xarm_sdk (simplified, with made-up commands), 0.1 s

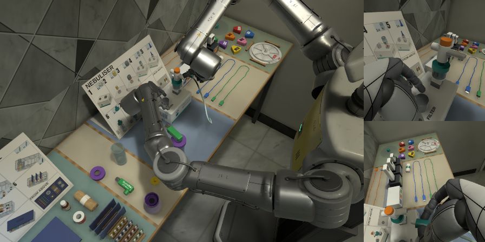R 558 -172 1152, 66 -11 -74, -55 -74 -39, 1, tips 18 38 122, 20 62 124, 7 49 68, -11 47 60. L 659 -159 973, -51 -35 -78, -56 83 -1, 38, tips 13 -14 134, 16 -89 135, 7 -47 80, -11 -44 72. Base. Camera 331 572 1915, 19 -56 -81, -94 -35 2
right.set_servo_cartesian([558.5, -172.0, 1151.8, -152.5, -33.5, -52.4])
right.set_gripper_position(6)
right.move_thumb(17.7, 38.3, 121.6)
right.move_index(20.5, 61.9, 123.7)
right.move_middle(6.9, 48.6, 67.6)
right.move_ring(-10.9, 46.9, 60.3)
left.set_servo_cartesian([659.3, -159.2, 972.6, -179.6, -38.4, -145.9])
left.set_gripper_position(313)
left.move_thumb(12.5, -13.5, 133.8)
left.move_index(16.4, -88.8, 135.3)
left.move_middle(6.6, -46.9, 80.2)
left.move_ring(-10.7, -43.7, 71.6)
base.move(0.0, 0.0, 0.0)

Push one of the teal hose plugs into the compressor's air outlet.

right.set_servo_cartesian([558.3, -172.2, 1151.8, -152.5, -33.5, -52.4])
right.set_gripper_position(0)
right.move_thumb(18.6, 51.5, 116.7)
right.move_index(21.9, 48.8, 117.0)
right.move_middle(6.9, 48.0, 67.9)
right.move_ring(-10.8, 46.2, 60.6)
left.set_servo_cartesian([659.4, -159.1, 972.5, -179.7, -38.4, -145.9])
left.set_gripper_position(315)
left.move_thumb(12.8, -13.4, 133.8)
left.move_middle(6.8, -47.0, 80.6)
left.move_ring(-10.6, -43.7, 72.1)
base.move(-0.1, 0.0, 0.0)
